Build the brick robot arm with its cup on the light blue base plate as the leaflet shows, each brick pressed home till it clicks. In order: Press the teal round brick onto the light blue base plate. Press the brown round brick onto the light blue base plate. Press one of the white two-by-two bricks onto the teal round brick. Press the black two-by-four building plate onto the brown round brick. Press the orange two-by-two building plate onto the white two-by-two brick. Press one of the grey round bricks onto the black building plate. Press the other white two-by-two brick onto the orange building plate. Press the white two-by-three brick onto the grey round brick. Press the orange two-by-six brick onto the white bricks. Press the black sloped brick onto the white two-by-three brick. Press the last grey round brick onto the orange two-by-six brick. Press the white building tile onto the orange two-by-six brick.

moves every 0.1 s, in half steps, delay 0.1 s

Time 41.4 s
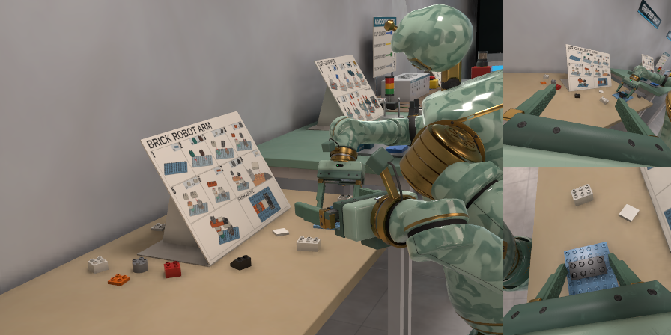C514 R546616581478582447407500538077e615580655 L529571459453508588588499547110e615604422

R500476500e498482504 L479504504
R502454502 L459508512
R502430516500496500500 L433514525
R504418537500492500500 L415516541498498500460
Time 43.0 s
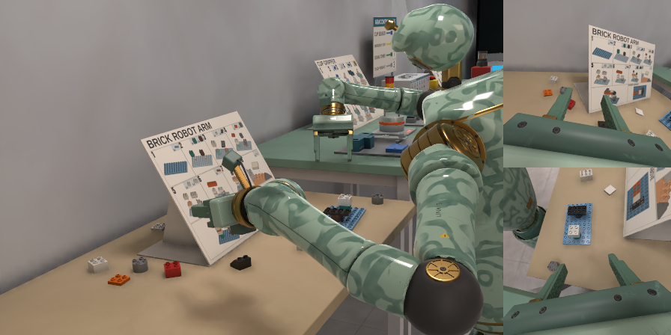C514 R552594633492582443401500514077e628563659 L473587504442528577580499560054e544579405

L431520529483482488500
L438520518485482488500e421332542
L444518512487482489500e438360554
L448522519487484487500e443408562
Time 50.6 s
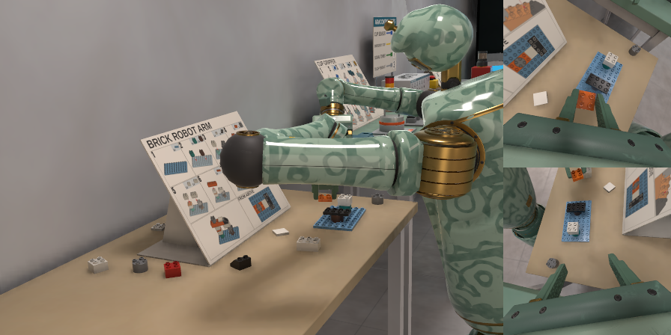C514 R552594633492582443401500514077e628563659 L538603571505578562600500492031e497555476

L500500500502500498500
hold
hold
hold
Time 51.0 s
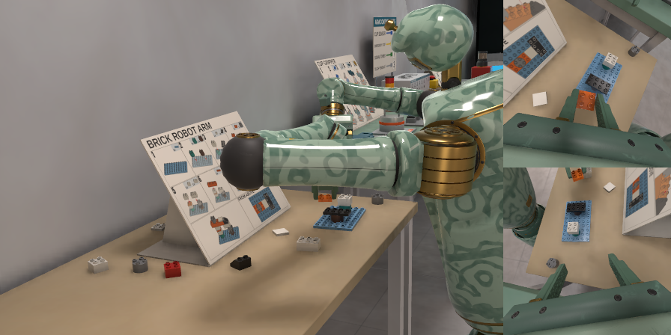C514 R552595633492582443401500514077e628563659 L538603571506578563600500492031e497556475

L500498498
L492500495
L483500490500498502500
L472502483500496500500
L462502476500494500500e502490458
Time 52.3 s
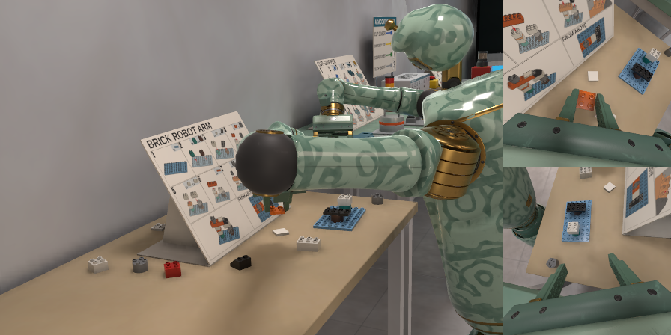C514 R552595633492582443401500514077e628563659 L504601542492578563599500513031e508548437

Re500498500 L425474390498476502500e566492404
Re500502500 L441478393498478500500e567504416
L454482403498480500500e564516430
Re500502500 L467488412498482500500e556526442
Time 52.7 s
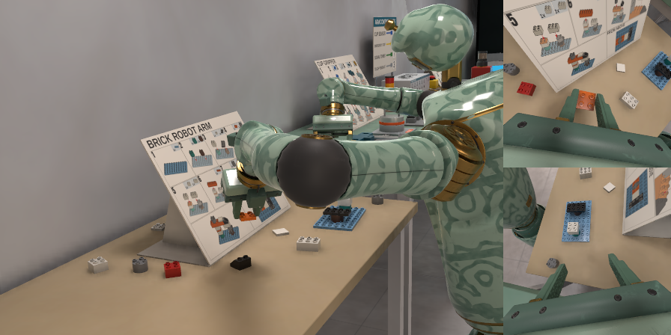C514 R552595633492582443401500514077e628563659 L491596520482578561596499529031e522549418

L478492421498486502500e551538451
L489498432498488502500e542548460
L496502441e542556468
Re500504500 L505506452498494500500e532572479
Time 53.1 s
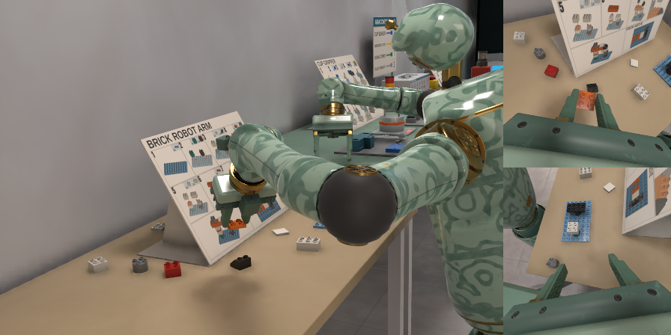C514 R552595633492582443401500514077e628563659 L488595506477577559593500537031e533560409

L512510463498498500500e525590491
L521512474498504500500e517614506
L531520489498510500500e507622527
L543522514496518500500e497586528
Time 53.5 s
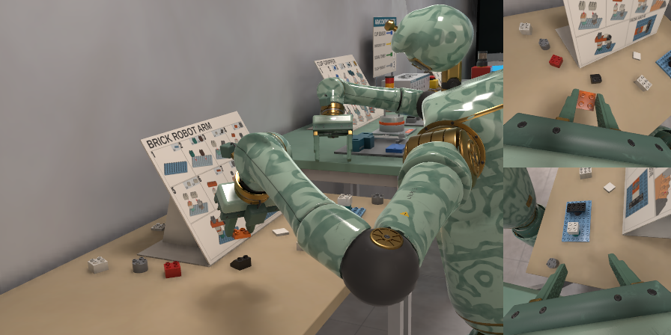C514 R552594633492582444401500514077e628563659 L492598501479577560594499534031e537582410

L543516529498520500500e491504509
L541508534498522500500e487440487
L535504532498520500500e483440490
L527502527500516500500e483476504
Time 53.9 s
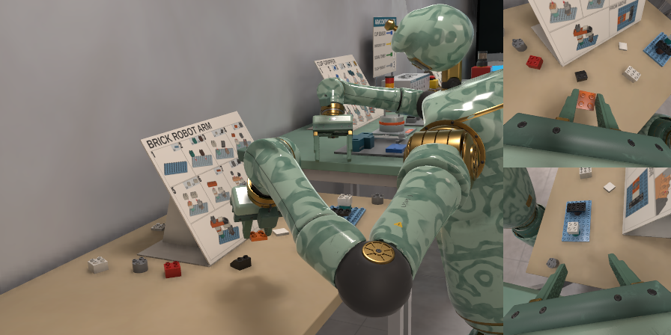C514 R552595633492582443401500514077e628563659 L501600508488578561598500519031e534577410

L522500522500512500500e485502508
L518498518500510500500e485508512
L514496516500510500500e484510514
L513498513500508500500
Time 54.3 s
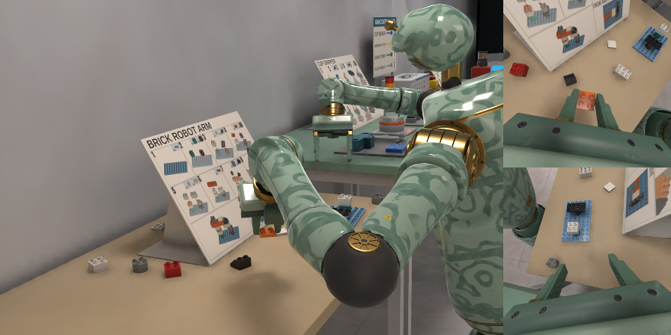C514 R552595633492582443401500514077e628563659 L505600512493578562599500511031e531578413

L511498511502506500500
L509498509502506500500
L507496507
L504498502500502500500
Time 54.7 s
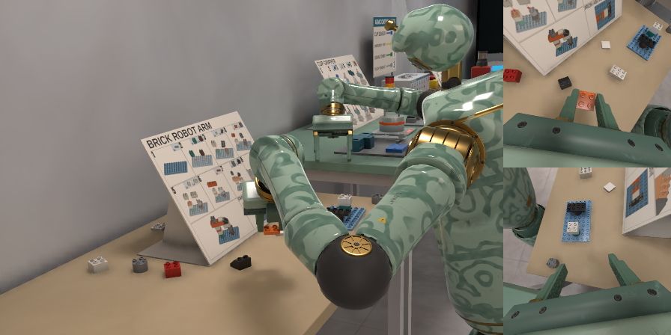C514 R552595633492582443401500514077e628563659 L506600515496577563600500507031e529579414

hold
hold
L498500520
L496500542
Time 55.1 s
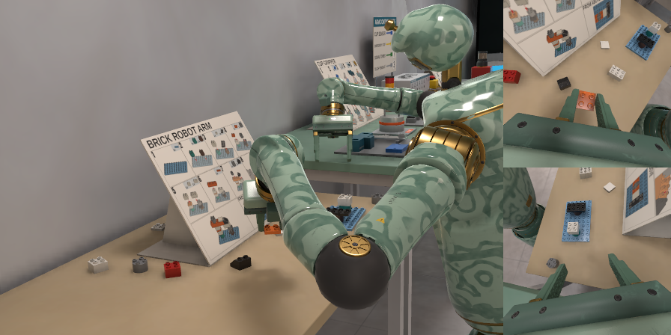C514 R552594633492582444401500514077e628563659 L506600516496578563600500506031e528580416

L505498569500502500500
L521498585500504500500
L540496599500506500500
L554498604500508500500
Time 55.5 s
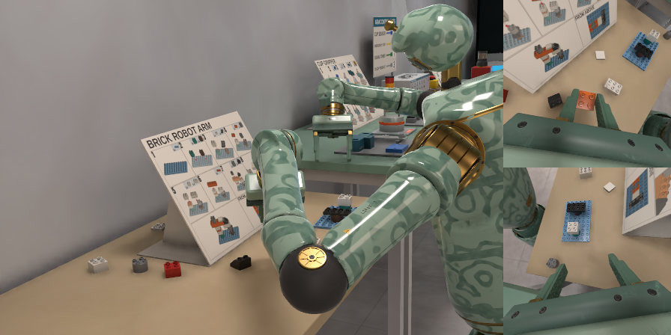C514 R552595633492582444401500514077e628563659 L510600533498578563600500503031e515590434

L566498601502510500500
L573498594502512500500
L579498591502514500500e473518620
L581498591500516498500e483514623
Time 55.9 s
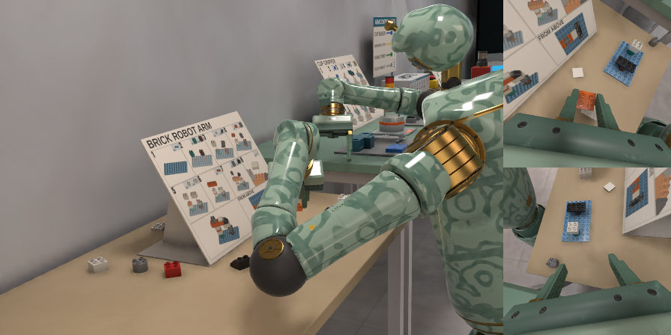C514 R552595633492582444401500514077e628563659 L525600554503578563600500495031e506594459

L575500594500518498500e491508622
L566500597502518500500e500502617
L562502601502520500500e510500614
L560502603500520498500e519498609
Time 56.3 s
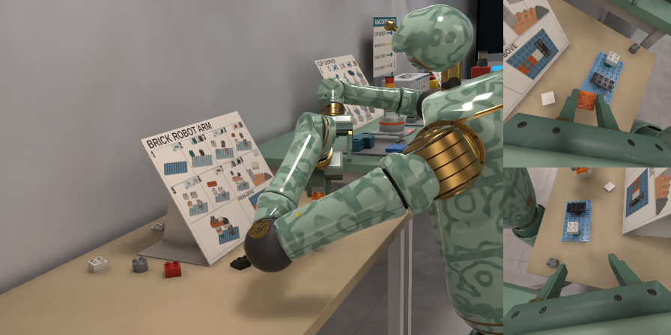C514 R552595633492582444401500514077e628563659 L539600575512578561598500481031e505594485

L559508605500522498500e527498605
L558512601502522500500e532502594
L549520586502520500500
L537526566502516498500
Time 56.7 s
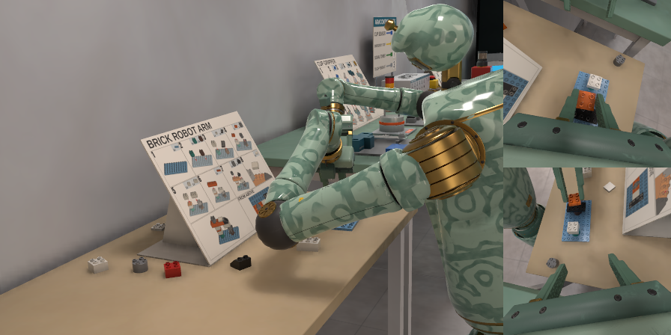C514 R552595633492582443401500514077e628563659 L551603596521579558594500466031e512593506

L520526538
L507522515e506510503
L500512500
hold
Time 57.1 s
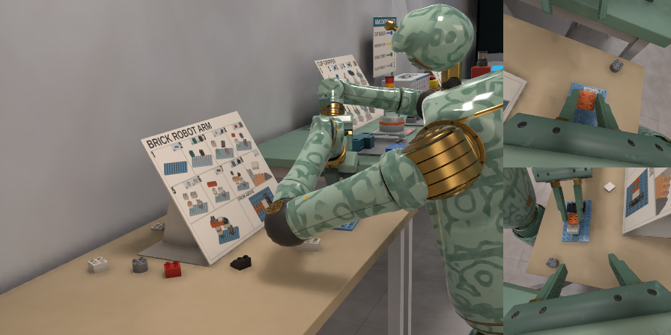C514 R552595633492582443401500514077e628563659 L554608601524578558593500462031e514595509

hold
L500498500
L502498500500502500490
L509500507
L517504512500504500500
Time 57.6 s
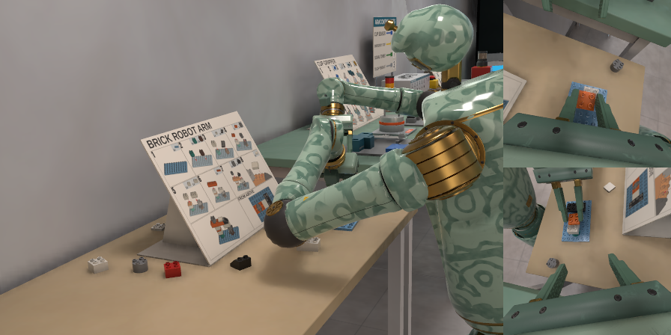C514 R552595633492582443401500514077e628563659 L554608601524578558592499462031e514595509

L519504512500504500500
L513504507
L506504505
L502506500
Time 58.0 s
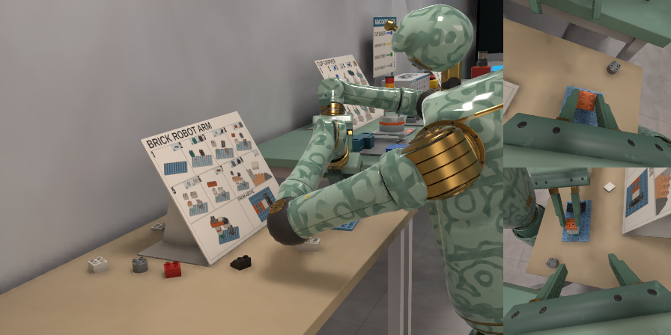C514 R552595633492582443401500514077e628563659 L557609603525578557592499460031e516595511

L502510500500502500500
L502512498
L500514498
L500516498
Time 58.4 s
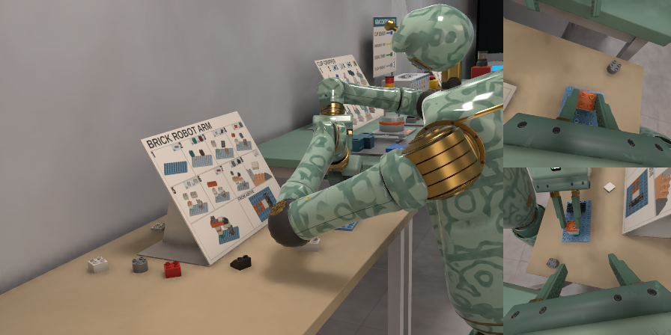C514 R552594633492582443401500514077e628563659 L558610603526577558591500460031e516597510

hold
L500512500
hold
hold
L500514500
L500516500496500500500
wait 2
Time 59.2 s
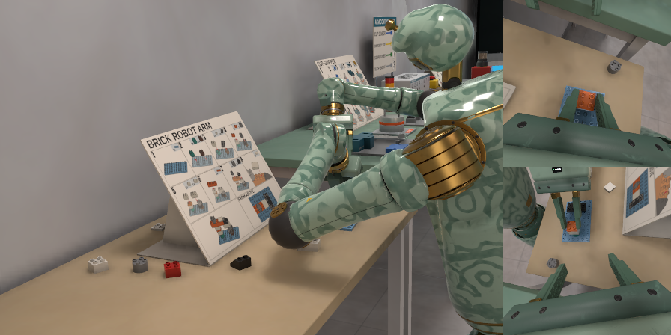C514 R552595633492582443401500514077e628563659 L558611603527577558591499459031e516597510

L500512498
L500508498498500502514
L500506498
hold
L502498500
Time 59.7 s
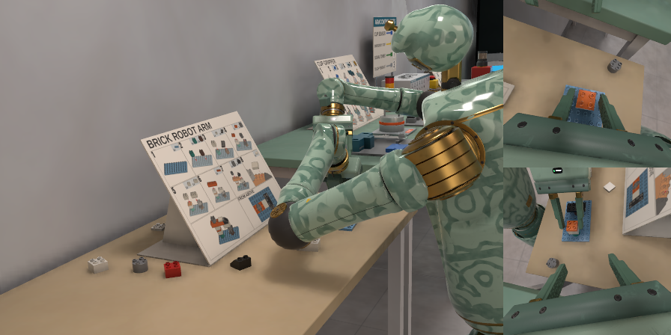C514 R552595633492582443401500514077e628563659 L557612603526578557591499459045e516597510

L502494500
L500476500
L497454494
L476440475500498500500
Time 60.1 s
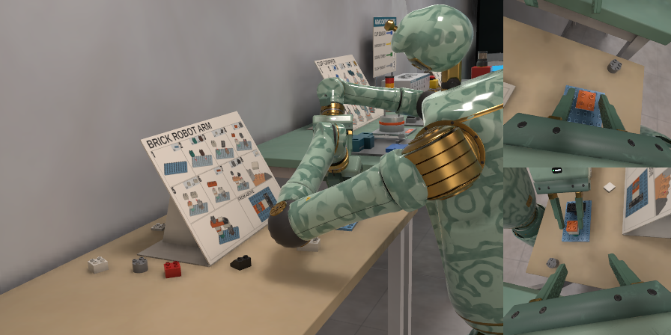C514 R552595633492582443401500514077e628563659 L557609603526578557591499459045e515594511

L451440453500498500509
L434450435500498500500e462480442
L429464424500496500500
L428476420498496500500
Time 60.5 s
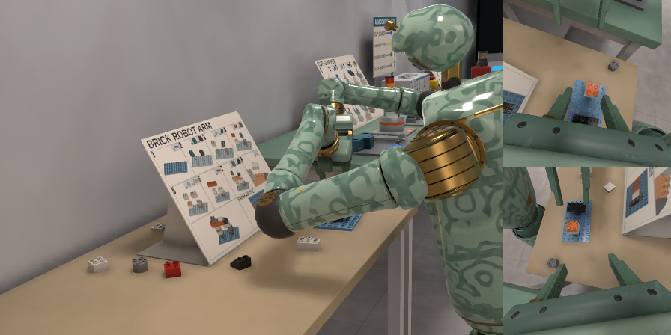C514 R552595633492582443401500514077e628563659 L547597593525578558592499461054e507589500

L428482416498496500500
L433486413498494500500
L435488411500494500500
L435492409500494502500e494500403
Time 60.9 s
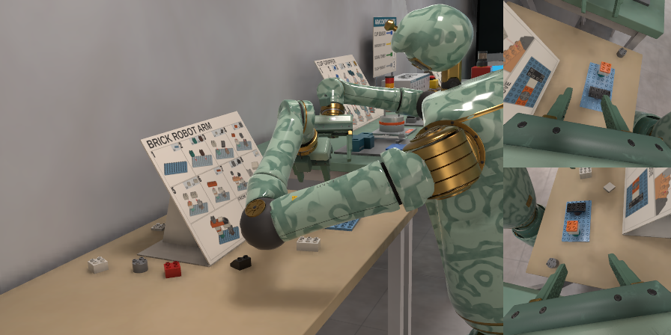C514 R552595633492582443401500514077e628563659 L532594575523578558594499465054e502587480

L435494407498492502500e500500401
L437496407498492500500
L437498407498490500500
L437500409498490500500
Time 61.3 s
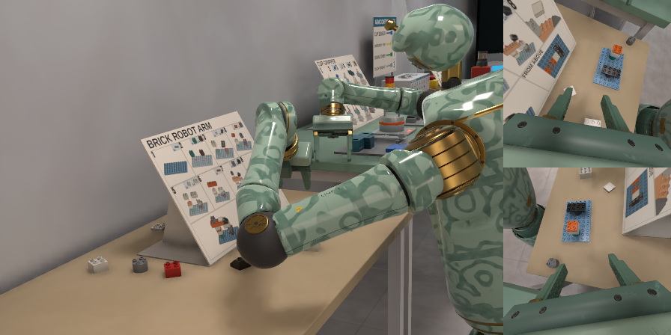C514 R552595633492582443401500514077e628563659 L518592556519578559595499470054e503587459

L435500409498490500500
L429502412498488500500
L424506416498488502500
L420508423498488502500e529486435
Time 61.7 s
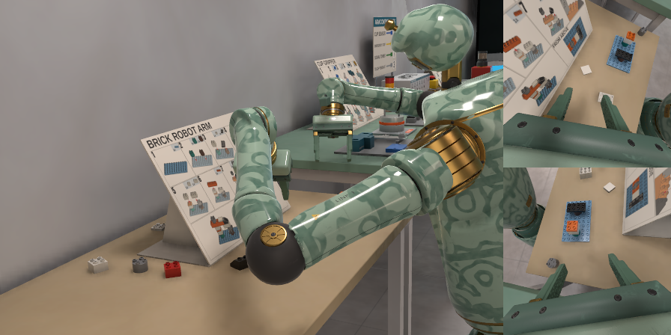C514 R552595633492582443401500514077e628563659 L504593538514578560598499478054e509583440

L415508429498486502500e525488450
L406510440498484500500
L400512453498484500500
L395516469498484502500
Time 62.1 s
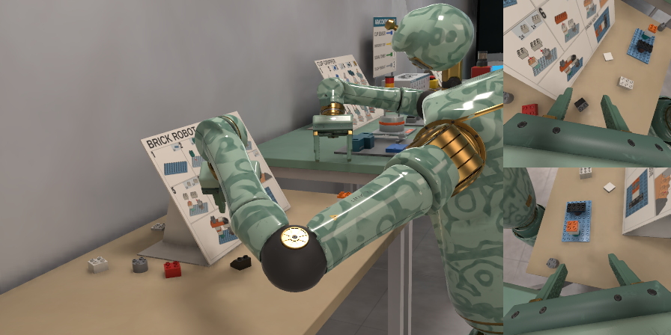C514 R552595633492582443401500514077e628563659 L485595524508579561599499488054e513581433

L389518480498484502500
L390520493500484502500
L389524503500484502500
L392528511500484502500
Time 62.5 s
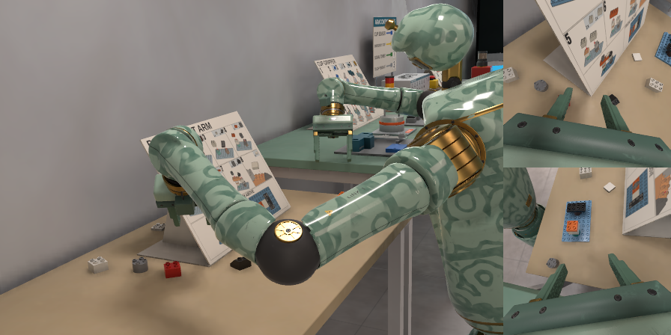C514 R552595633492582444401500514077e628563659 L462599520502579561600499499054e508580440

L396532517498484502500
L410542519498486502500
L428548517500490502500
L457544510
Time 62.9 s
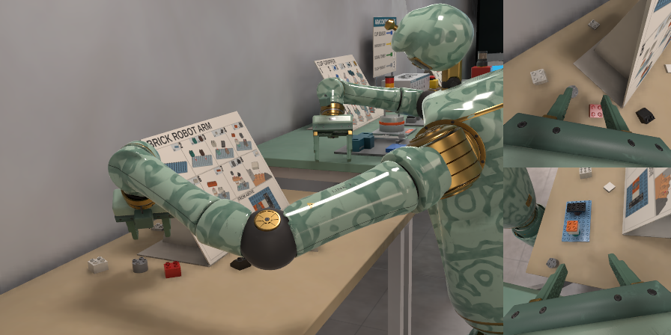C514 R552595633492582444401500514077e628563659 L442608524496580560600499508054e503580453

L483534504500496502500
L496520502
L500506502
hold
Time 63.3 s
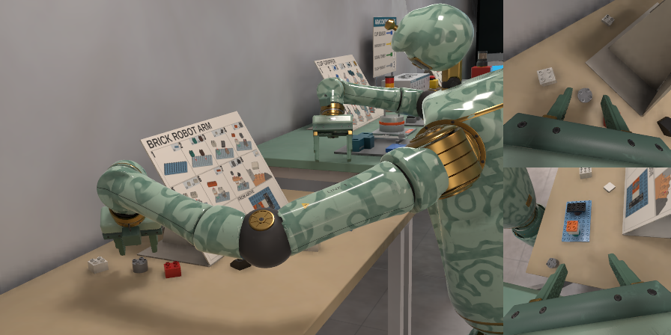C514 R552595633492582443401500514077e628563659 L438614524495580560599499510054e503582455

hold
L499512508500500502500
L499526514
L499532512
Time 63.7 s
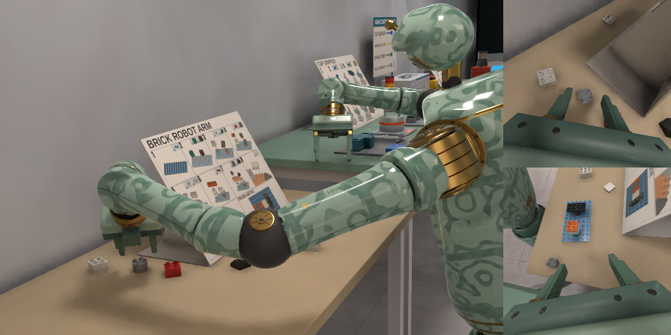C514 R552595633492582443401500514077e628563659 L438616526494580560599500510054e503583456

L499530506
L500522502
L500512500
hold
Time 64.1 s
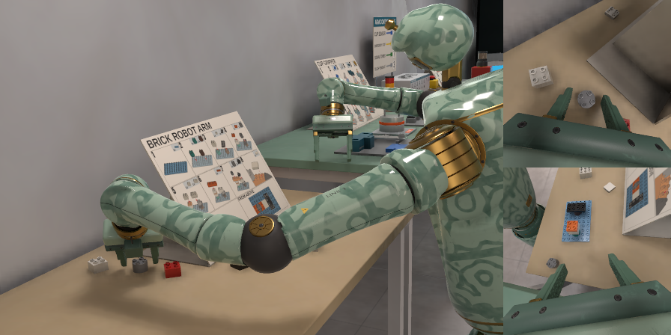C514 R552595633492582443401500514077e628563659 L438621527494580560599500510054e503585457

hold
L502498500500500500475
hold
hold
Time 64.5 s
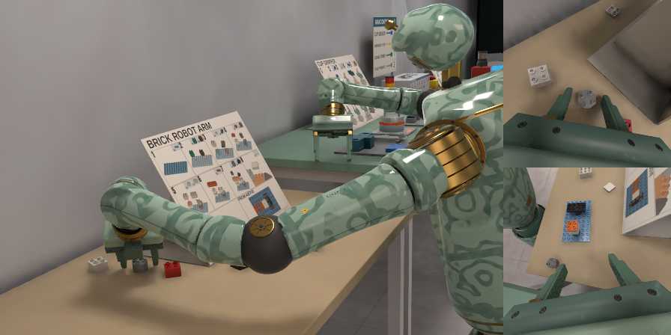C514 R552595633492582443401500514077e628563659 L438622527494580560599500510031e503585457

hold
L500498498
L500498498500500502497
hold
L502498500500500500500
hold
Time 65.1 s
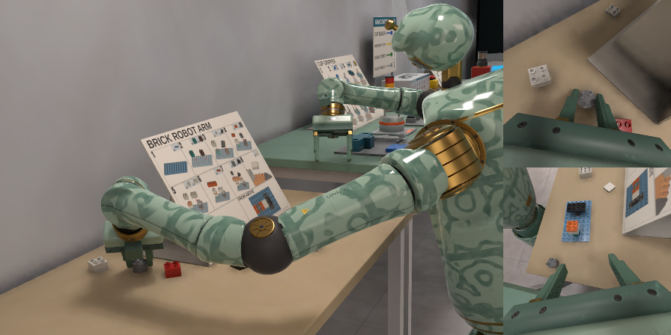C514 R552595633492582443401500514077e628563659 L438622527494580560599500510031e503585457

L502496500
L502476498
L508454497
L533434487500506500500e503486470
L563430476500510500500
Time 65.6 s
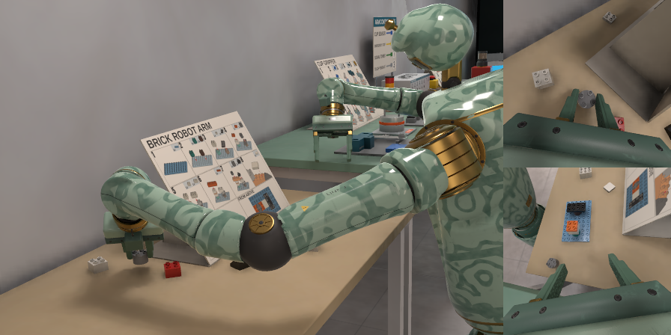C514 R552595633492582443401500514077e628563659 L441613526494580560600501509031e503583454

L592436465500514500500
L614446464500520500500
L626456471498524498500
L633462482498526498500
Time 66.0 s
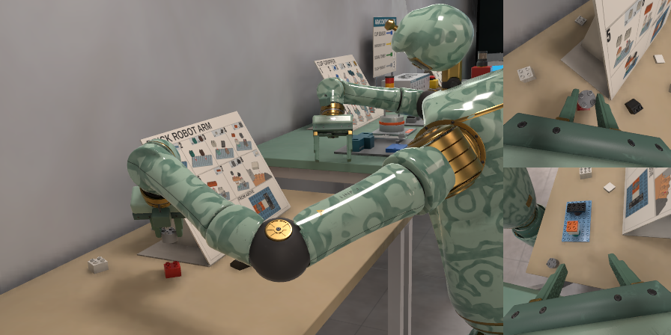C514 R552595633492582443401500514077e628563659 L462601519501580560600501497031e510581438

L635470500500528498500
L635474520500530498500
L624480545498532496500
L616484566498532496500e477520546
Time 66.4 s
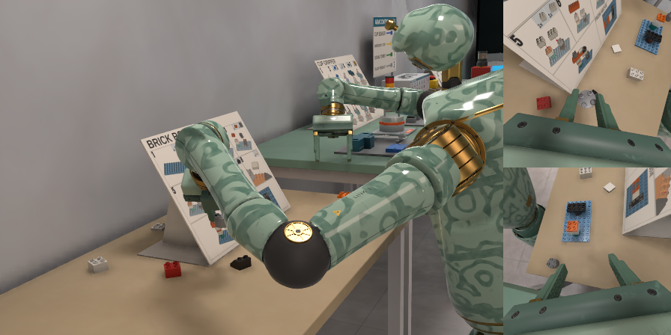C514 R552595633492582443401500514077e628563659 L489596523513580558597501477031e512580432

L608488586500532498500
L597490595502532498500
L590496600500530498500
L588498604500530498500
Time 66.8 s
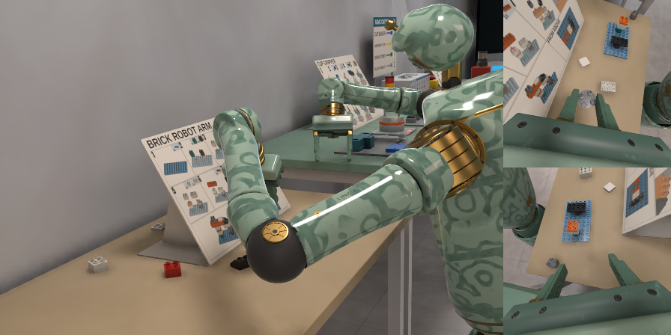C514 R552595633492582444401500514077e628563659 L509594542527580553590500456031e505584450

L586502603500530500500
L586506603502530500500
L588510600502528498500e498514620
L590516598502528498500e508514619
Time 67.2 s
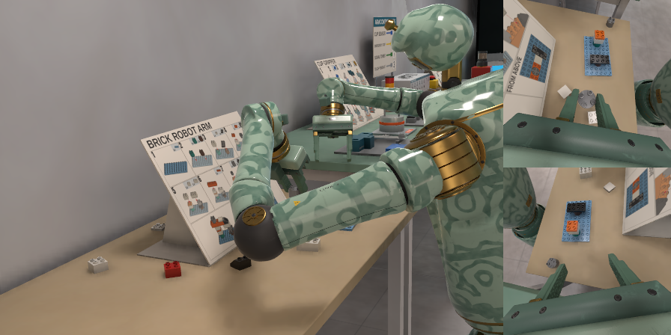C514 R552595633492582444401500514077e628563659 L527595564538580546578499438031e501585475

L595526592500530500500e516512614
L592534584500528500500e524514601
L580544567502522500500
L558552544502516500500
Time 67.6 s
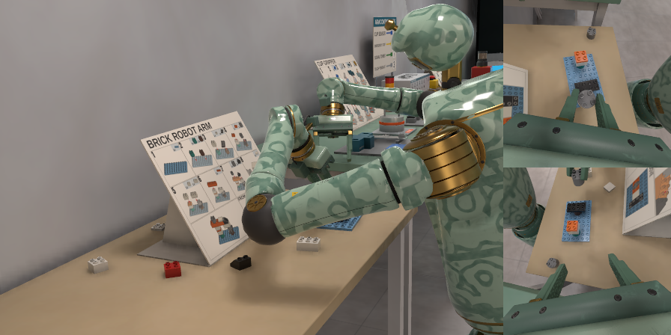C514 R552595633492582443401500514077e628563659 L546602581546580538564499423031e505588496

L532544521
L511532507
hold
L500504500
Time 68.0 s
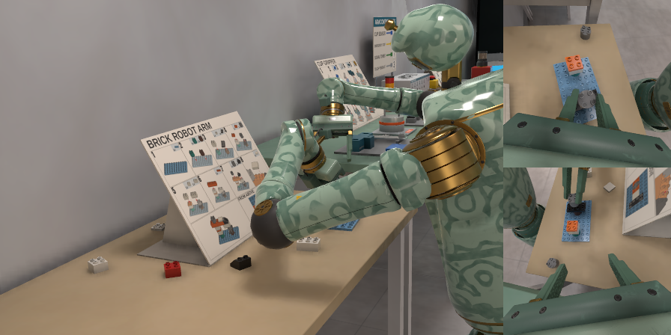C514 R552595633492582443401500514077e628563659 L550609584547580537561500421031e508592498

L500500500500502500500
hold
hold
L502504500500500500490
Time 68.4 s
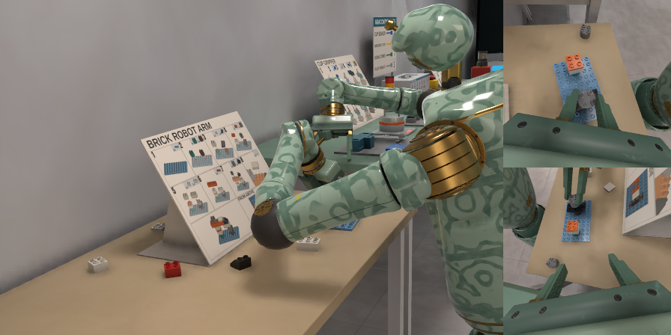C514 R552595633492582443401500514077e628563659 L550609584548580536561499421031e508592498

L502510500
L502510500
L502508498
L502510498
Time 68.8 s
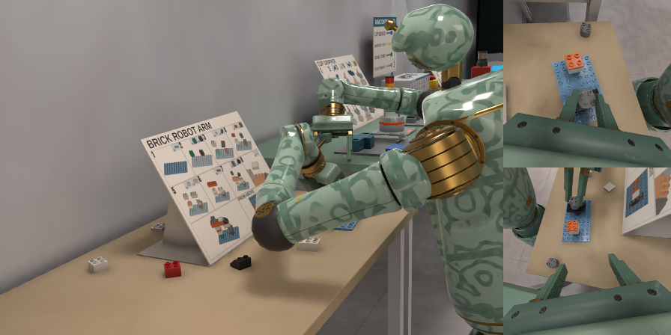C514 R552595633492582443401500514077e628563659 L550611584548580536561499421030e508593498

L500512500
L500516500
L500518500
L500514500
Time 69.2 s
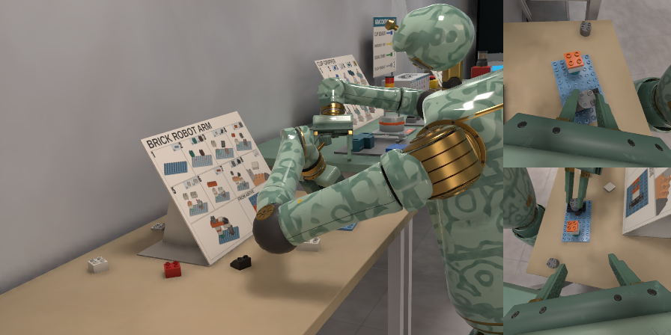C514 R552594633492582443401500514077e628563659 L550612584548579537561500421030e508594497

hold
hold
L500508500
L500502500498500502515
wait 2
